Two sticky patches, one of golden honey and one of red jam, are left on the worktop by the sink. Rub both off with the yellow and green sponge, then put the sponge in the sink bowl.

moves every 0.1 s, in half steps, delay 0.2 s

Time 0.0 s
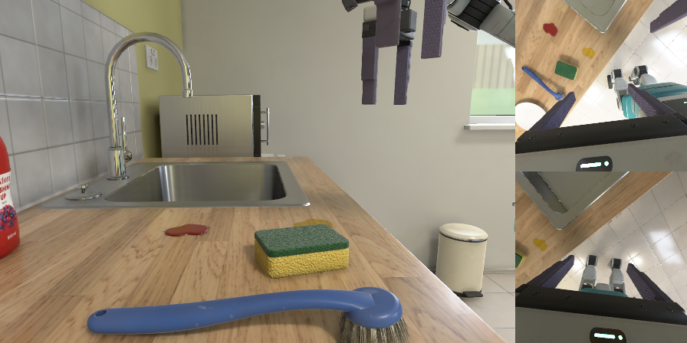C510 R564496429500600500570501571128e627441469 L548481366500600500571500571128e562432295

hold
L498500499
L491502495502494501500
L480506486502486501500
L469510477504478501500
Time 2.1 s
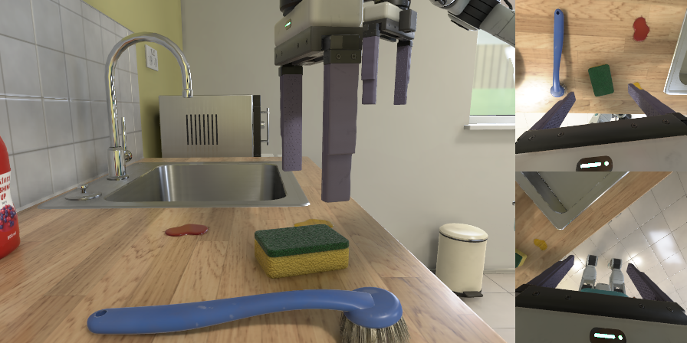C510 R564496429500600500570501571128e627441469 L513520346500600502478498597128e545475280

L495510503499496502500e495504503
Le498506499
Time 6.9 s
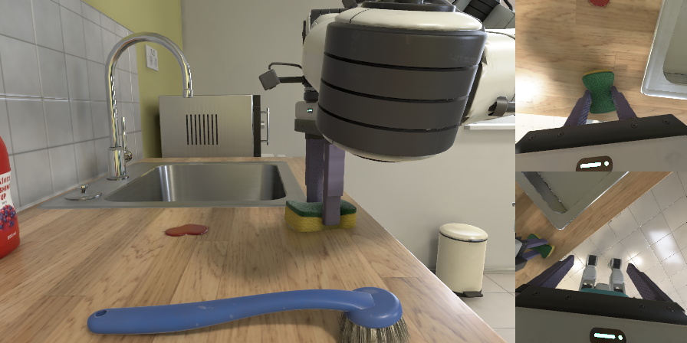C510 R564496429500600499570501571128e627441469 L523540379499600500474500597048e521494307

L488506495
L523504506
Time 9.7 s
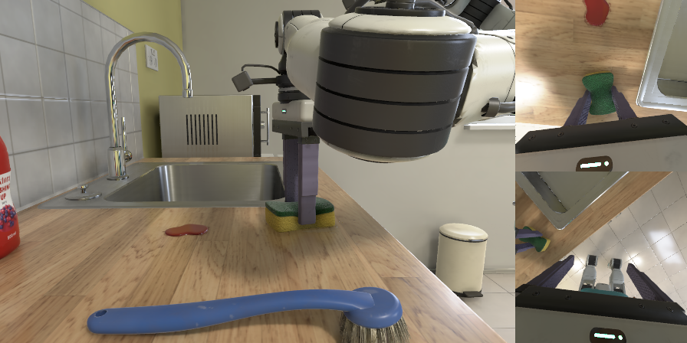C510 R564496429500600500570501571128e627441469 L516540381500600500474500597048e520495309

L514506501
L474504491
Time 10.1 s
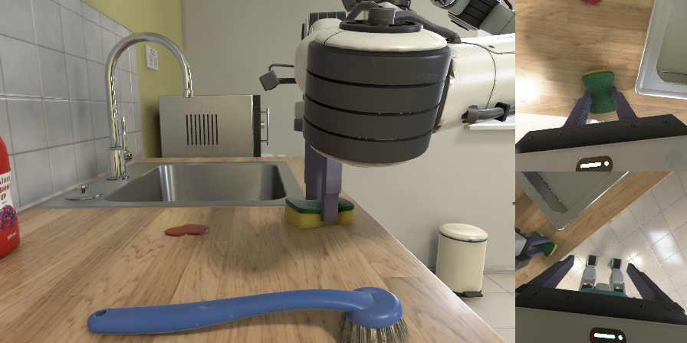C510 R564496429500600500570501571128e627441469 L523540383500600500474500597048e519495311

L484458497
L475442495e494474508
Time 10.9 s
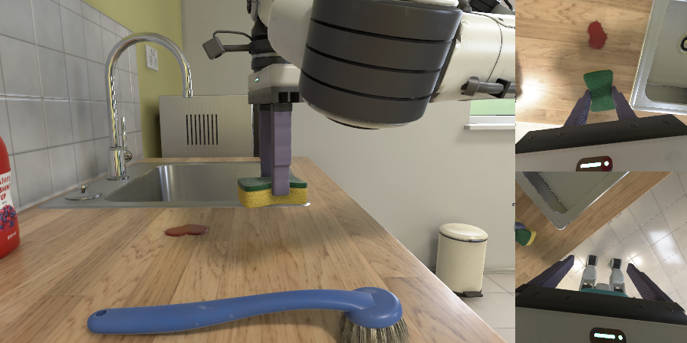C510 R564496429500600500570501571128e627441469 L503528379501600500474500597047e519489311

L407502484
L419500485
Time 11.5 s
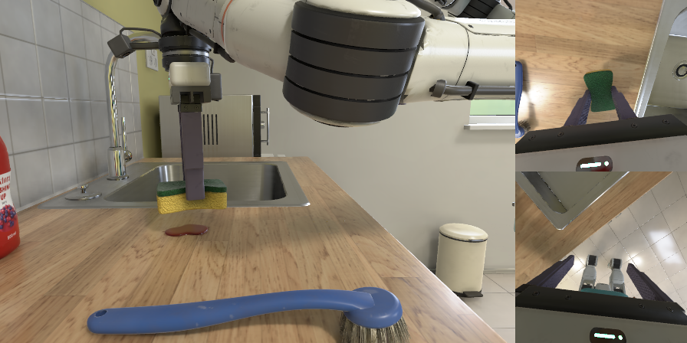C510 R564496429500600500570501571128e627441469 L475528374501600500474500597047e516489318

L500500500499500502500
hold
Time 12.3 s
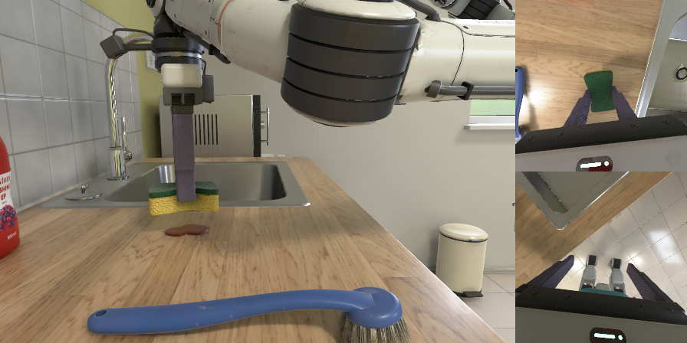C510 R564496429500600500570501571128e627441469 L473529374500600500474500597047e516489318

L500542500
L503530500
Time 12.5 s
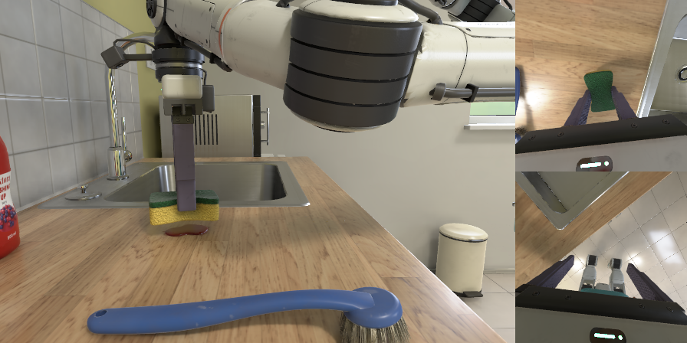C510 R564496429500600500570501571128e627441469 L473535374500600500474500597047e517491317

L517518504
L528512507
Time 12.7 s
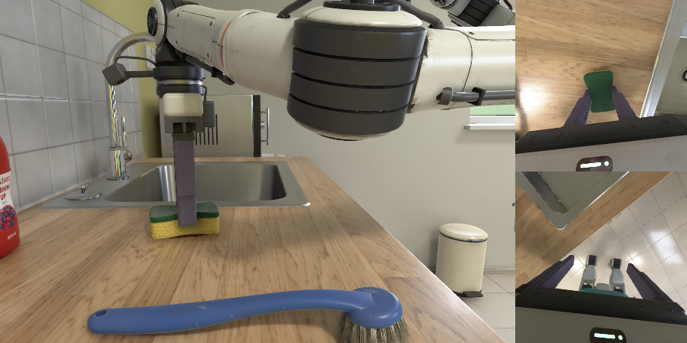C510 R564496429500600500570501571128e627441469 L473539374500600500474500597048e517492316

L509510502
L481508495
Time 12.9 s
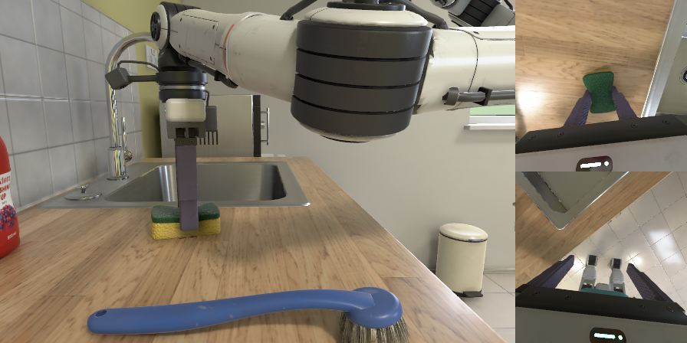C510 R564496429500600500570501571128e627441469 L475539374499600500474500597048e517492315

L462508490
L459508487
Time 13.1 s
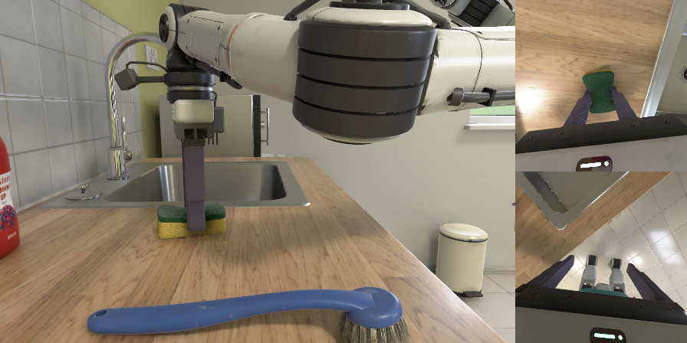C510 R564496429500600500570501571128e627441469 L476539374499600500474500597048e517492315

L488506495
L523506506
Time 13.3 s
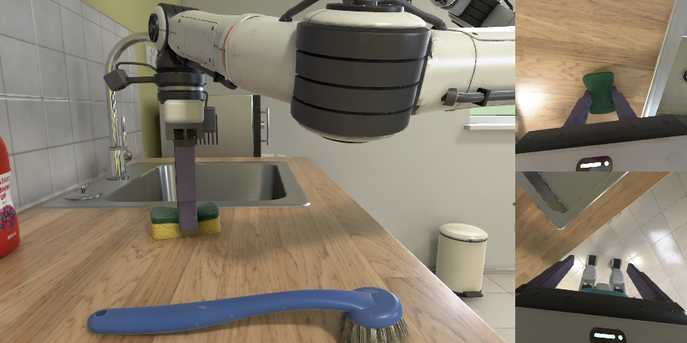C510 R564496429500600500570501571128e627441469 L471540373500600500474500597048e516492317

L542506511
L544506510
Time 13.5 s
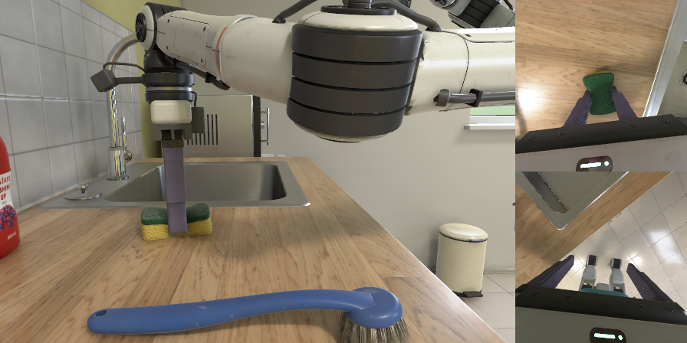C510 R564496429500600500570501571128e627441469 L470540373500600500474500597048e516492317

L512506502
L475506493
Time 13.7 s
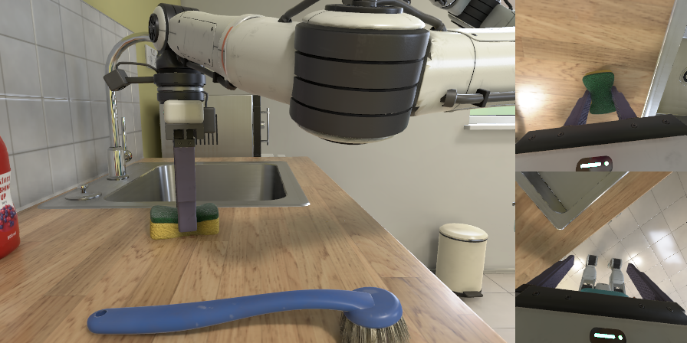C510 R564496429500600500570501571128e627441469 L474540374499600500474500597048e517492315

L455508489
L455508486
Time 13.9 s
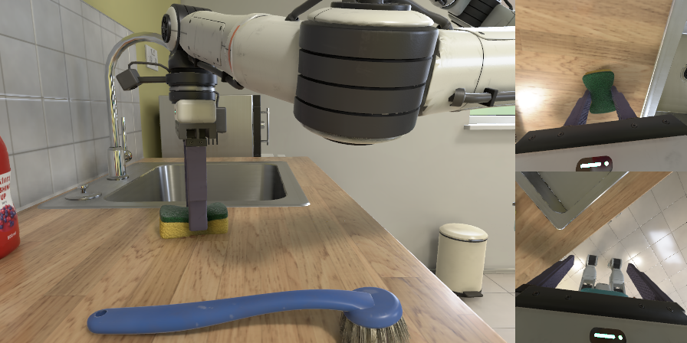C510 R564496429500600500570501571128e627441469 L475539374499600500474500597048e517492316

L488506495
L526506506
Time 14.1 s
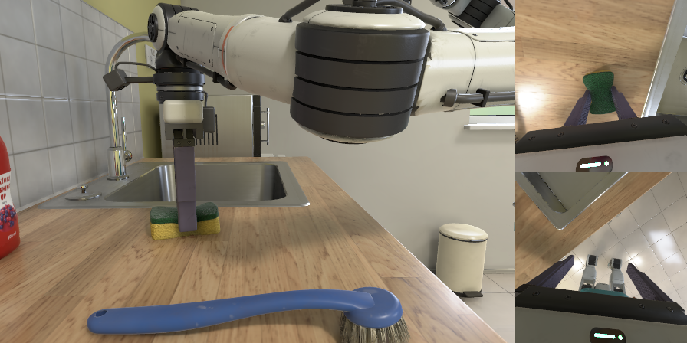C510 R564496429500600500570501571128e627441469 L471540373500600500474500597048e516492318

L548506511
L551506511
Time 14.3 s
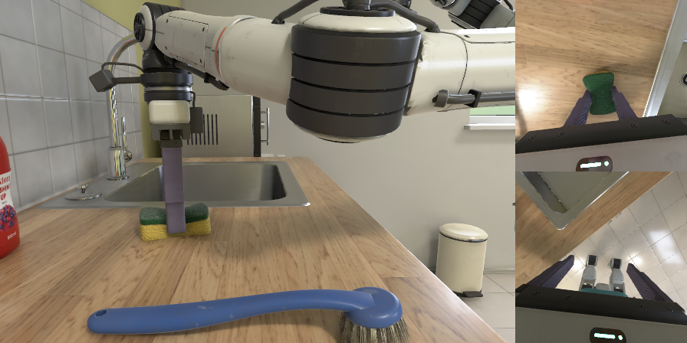C510 R564496429500600500570501571128e627441469 L470540373500600500474500597048e516492318

L515506497
L475506480
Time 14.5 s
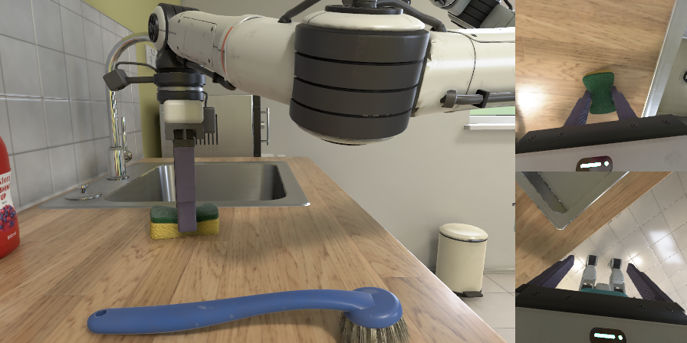C510 R564496429500600500570501571128e627441469 L474540374499600500474500597048e517492315

L453508469
L453508466
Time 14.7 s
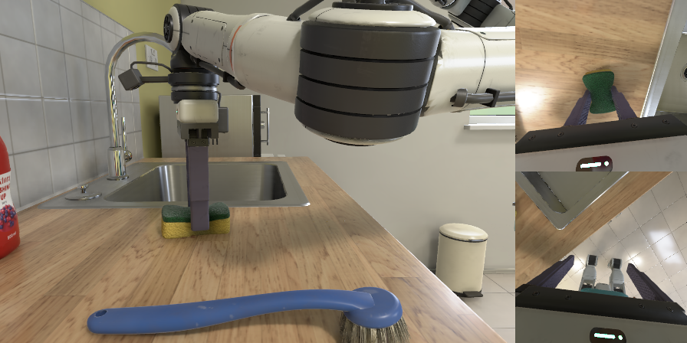C510 R564496429500600499570501571128e627441469 L476539374499600500474500597048e518492314

L490506484
L532506503
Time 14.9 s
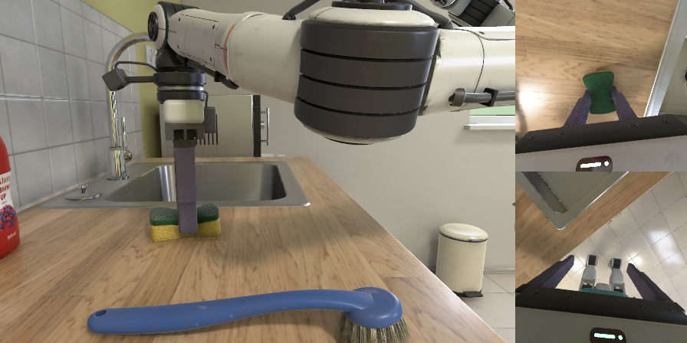C510 R564496429500600499570501571128e627441469 L472540371500600500474500597048e517492315

L555506512
L555506512
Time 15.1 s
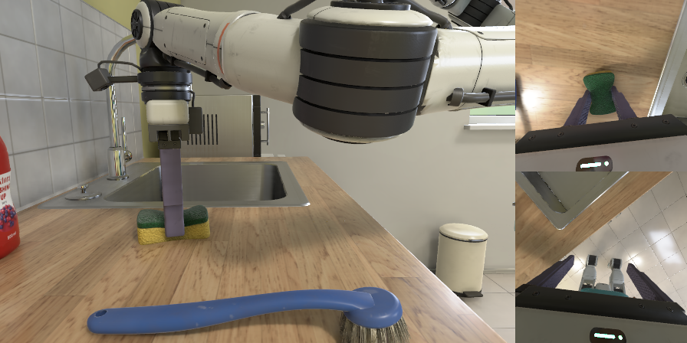C510 R564496429500600500570501571128e627441469 L470540370500600500474500597048e518492314

L514506501
L468506492
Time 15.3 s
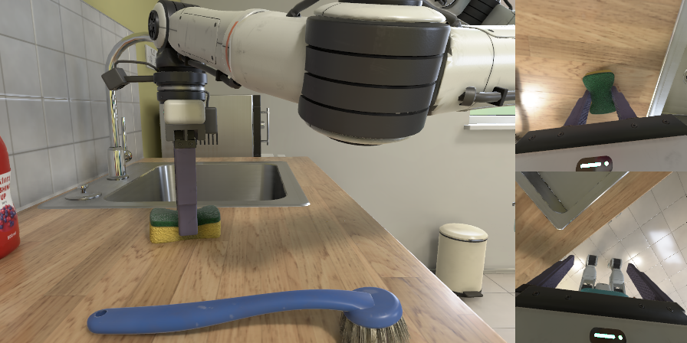C510 R564496429500600500570501571128e627441469 L476539371499600500474500596048e519492312

L440506495
L439508502
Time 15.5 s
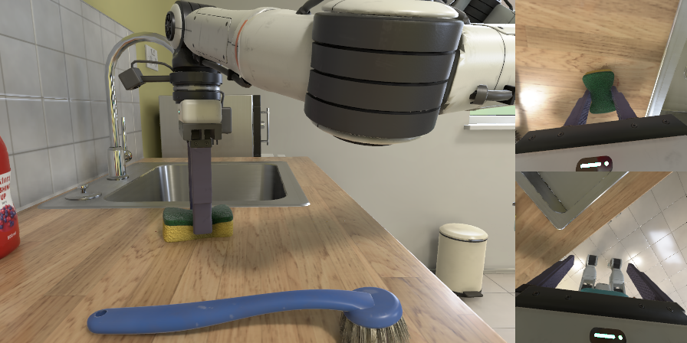C510 R564496429500600500570501571128e627441469 L478539371499600500474500597048e519492311

L480506518
L526506532
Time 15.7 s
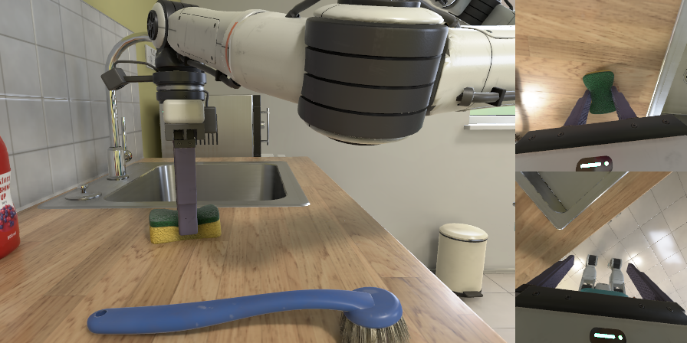C510 R564496429500600500570501571128e627441469 L472539370500600500474500597048e518492314

L549506541
L549506538
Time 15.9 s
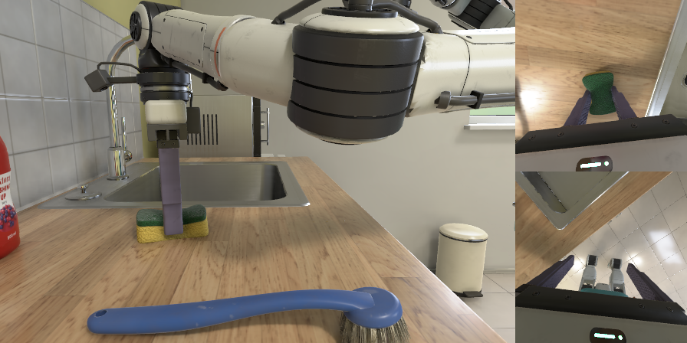C510 R564496429500600500570501571128e627441469 L470539373500600500474500596048e516493317

L510506519
L467506499
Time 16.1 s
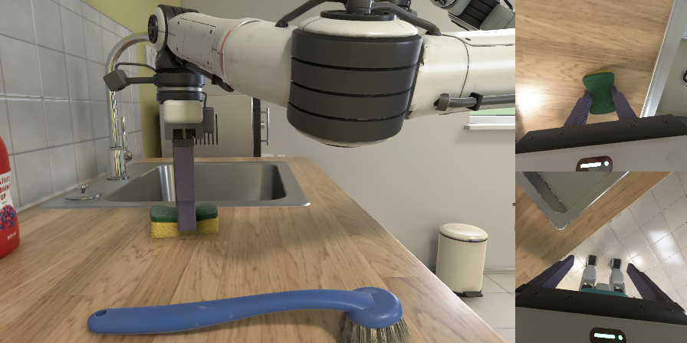C510 R564496429500600500570501571128e627441469 L475540377499600499474500596048e516493318

L444506490
L445506486
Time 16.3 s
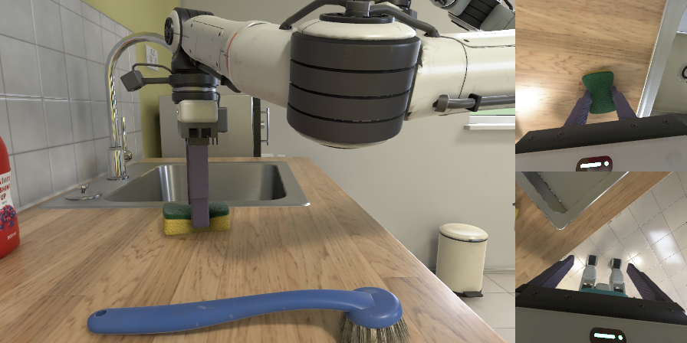C510 R564496429500600500570501571128e627441469 L476540378499600499474501597048e516493318

L485506496
L528504507
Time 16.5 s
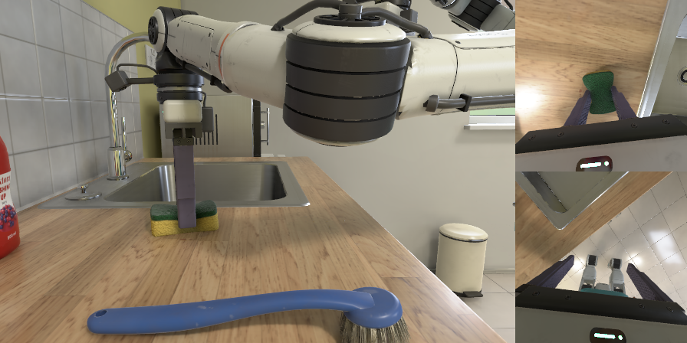C510 R564496429500600500570501571128e627441469 L471539377500600500474500597048e515493321

L531496507
L515484504
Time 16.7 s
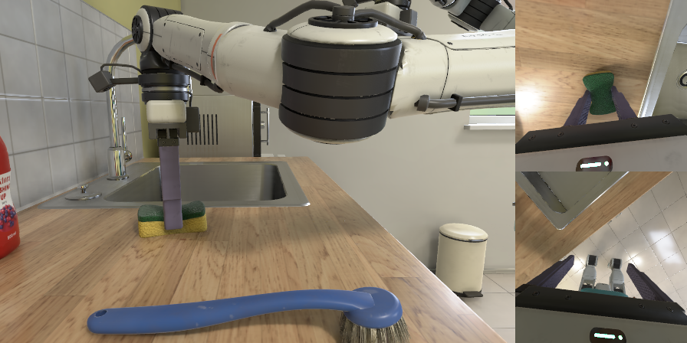C510 R564496429500600500570501571128e627441469 L469539376500600500474500596048e515493321

L505460509e495484512
L505444522e491468524
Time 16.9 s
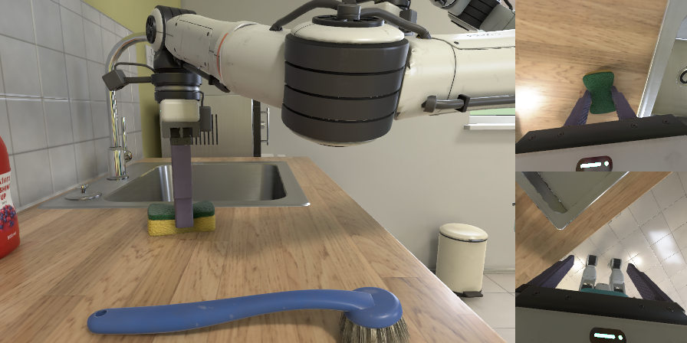C510 R564496429500600500570501571128e627441469 L472539377500600500474500597048e516493320

L511454550e487462538
Re500500500 L516474578e488468555
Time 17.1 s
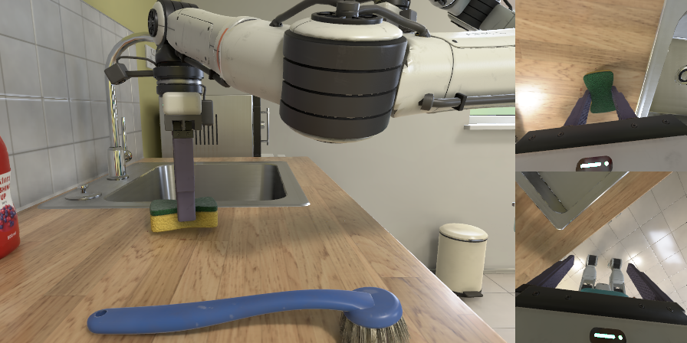C510 R564496429500600500570500571128e627441469 L472535378500600500474500597048e515492321

L519490593e489472566
L519498596e493482569
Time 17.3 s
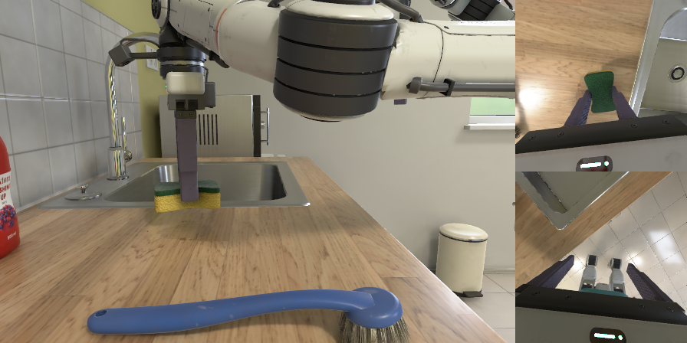C510 R564496429500600500570500571128e627441469 L473530383500600500474500597047e514487325

L517500586e494490570
L514500574e498494563
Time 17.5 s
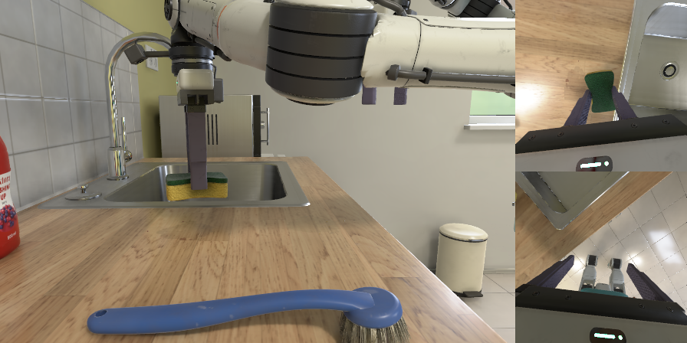C510 R564496429500600500570500571128e627441469 L475529393500600499474501597047e513484332

L511500553e500496544
L507500532
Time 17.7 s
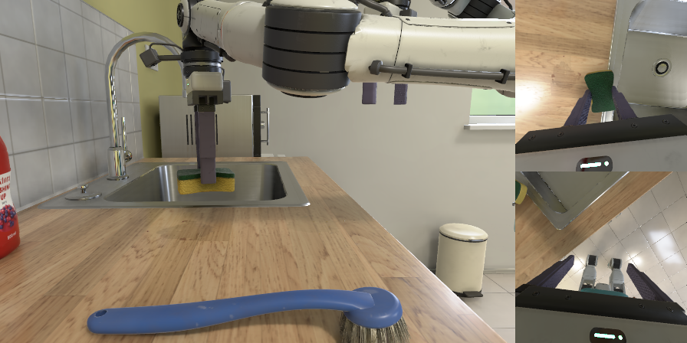C510 R564496429500600500570500571128e627441469 L477528403500600499474501597047e512483340

L503500513
hold
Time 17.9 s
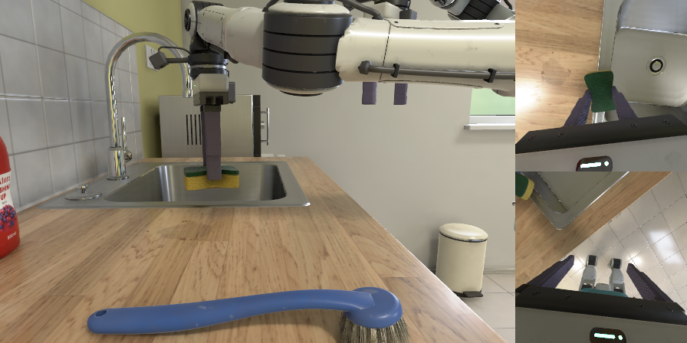C510 R564496429500600500570500571128e627441469 L479528410500600499474501597047e512482347

hold
L499500489
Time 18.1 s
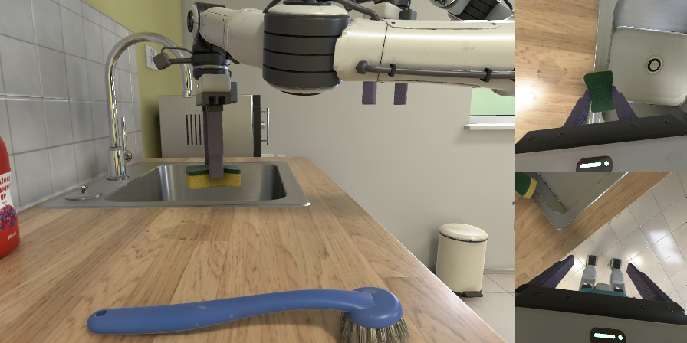C510 R564496429500600500570500571128e627441469 L479528411500600499474501597047e512482347

L498500475
L495500447
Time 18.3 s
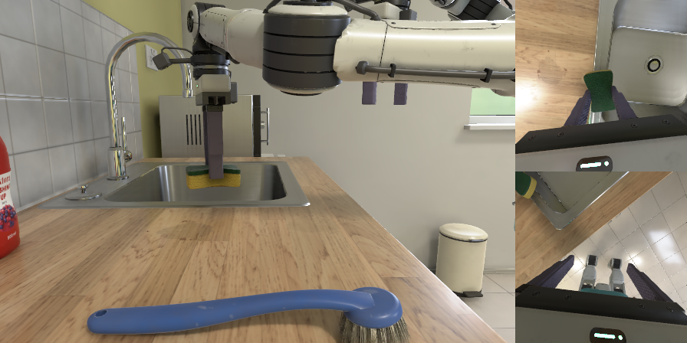C510 R564496429500600500570500571128e627441469 L479528411500600500474500597047e512483347

L493500424
L492500408
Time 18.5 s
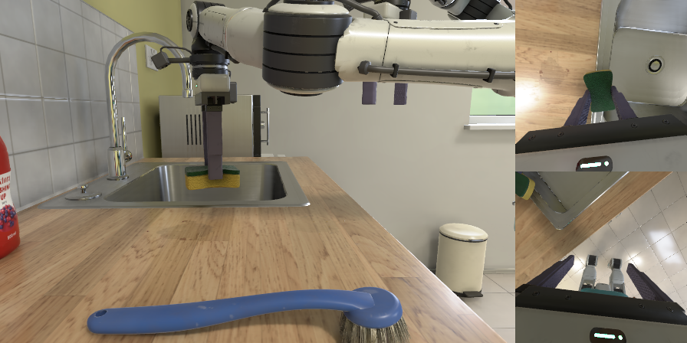C510 R564496429500600499570501571128e627441469 L479528408500600500474500597047e512483344

L492500400
L490500396
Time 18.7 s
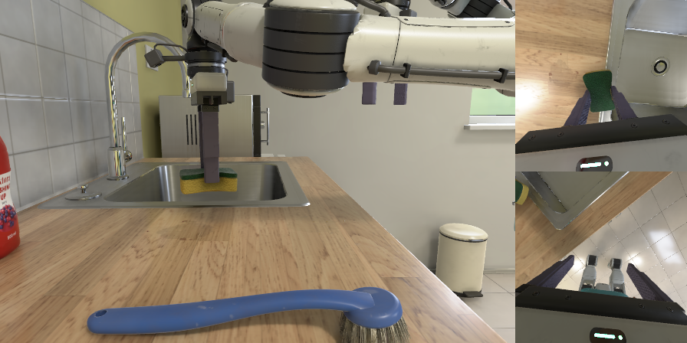C510 R564496429500600499570501571128e627441469 L478529400500600500474500597047e512484337

L490502396
L490508401
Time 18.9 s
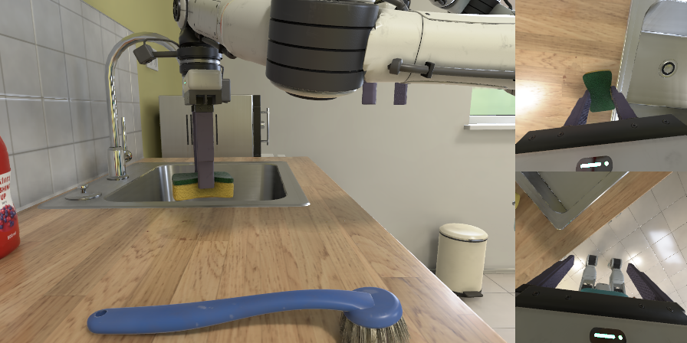C510 R564496429500600499570501571128e627441469 L477528389500600500474500597047e513484327

L491516413
L496536442
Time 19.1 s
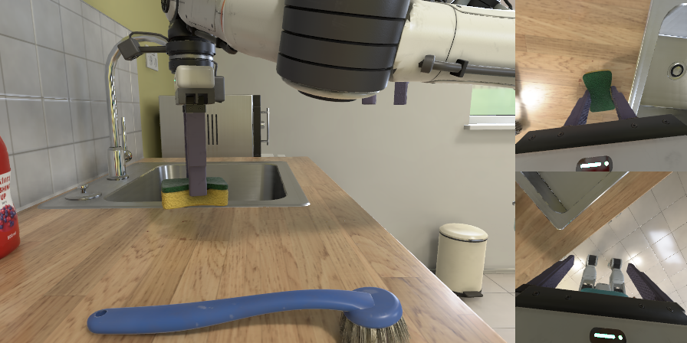C510 R564496429500600499570501571128e627441469 L475529375500600500474500597047e517485314

L499552473
L501546493
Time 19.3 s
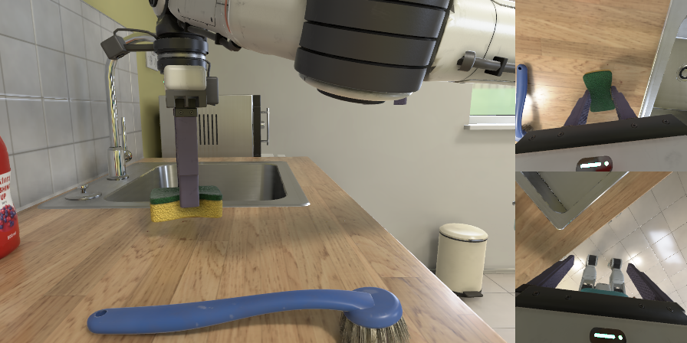C510 R564496429500600499570501571128e627441469 L475530368500600500474500597047e519485311

L497532497
L479518493
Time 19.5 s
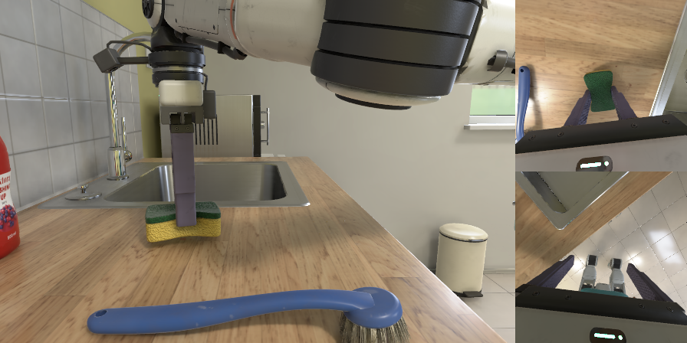C510 R564496429500600499570501571128e627441469 L475536365500600500474500597047e520487308

L466512491
L488510498
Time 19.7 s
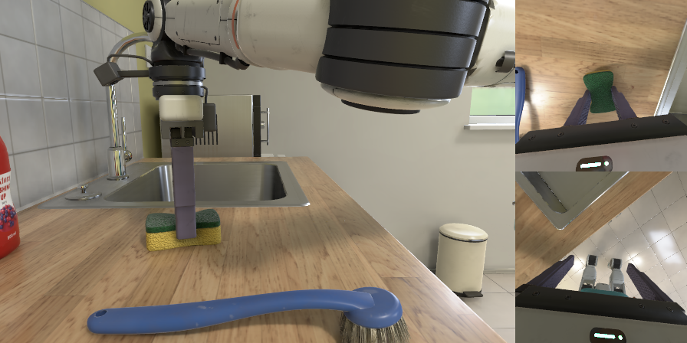C510 R564496429500600499570501571128e627441469 L475539364500600500474500597048e521487307

L523508506
L545508511
